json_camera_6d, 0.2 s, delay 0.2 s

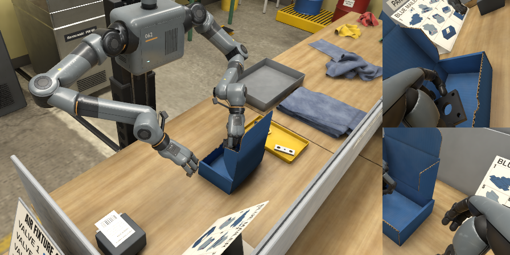R -24 127 1117, 12 52 85, 86 38 -36, 53, tips 17 12 123, 27 81 125, 6 81 125, -16 81 121. L 164 72 1294, -6 76 65, -4 -65 76, 29, tips 16 -15 110, 27 -77 110, 6 -45 63, -13 -42 57. Base. Camera 1804, 5 -76 -65
{"right": {"position": [-0.024, 0.127, 1.117], "rotation": [0.502, -0.768, 0.397, 0.856, 0.376, -0.356], "gripper": 0.053, "thumb": [0.017, 0.012, 0.123], "index": [0.027, 0.081, 0.125], "middle": [0.006, 0.081, 0.125], "ring": [-0.016, 0.081, 0.121]}, "left": {"position": [0.164, 0.072, 1.294], "rotation": [-0.998, -0.016, -0.067, -0.041, -0.652, 0.757], "gripper": 0.029, "thumb": [0.016, -0.015, 0.110], "index": [0.027, -0.077, 0.110], "middle": [0.006, -0.045, 0.063], "ring": [-0.013, -0.042, 0.057]}, "base": [0.000, 0.000, 0.000]}

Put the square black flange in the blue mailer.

{"right": {"position": [-0.024, 0.127, 1.118], "rotation": [0.502, -0.769, 0.397, 0.856, 0.375, -0.356], "gripper": 0.053, "thumb": [0.017, 0.012, 0.123], "index": [0.027, 0.081, 0.125], "middle": [0.006, 0.082, 0.125], "ring": [-0.016, 0.081, 0.120]}, "left": {"position": [0.149, 0.135, 1.301], "rotation": [-0.997, -0.021, -0.069, -0.039, -0.646, 0.762], "gripper": 0.014, "thumb": [0.019, -0.029, 0.107], "index": [0.026, -0.064, 0.106], "middle": [0.006, -0.045, 0.063], "ring": [-0.013, -0.041, 0.058]}, "base": [0.000, 0.000, 0.000]}
